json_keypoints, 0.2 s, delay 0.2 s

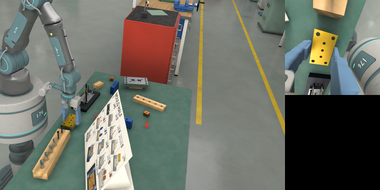R 355 -73 35, -13 0 -99, -99 0 13, 57. Base. Camera 906 -1093 924, -14 83 -53, 97 23 11
{"arm": {"points": [370.4, -73.2, 154.0, 393.0, -73.3, 29.9, 316.2, -73.3, 40.1]}, "base": [0.0, 0.0, 0.000]}

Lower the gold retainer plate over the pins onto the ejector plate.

{"arm": {"points": [369.3, -43.2, 200.2, 386.8, -43.2, 76.8, 319.9, -43.3, 85.8]}, "base": [0.1, 0.1, 0.000]}
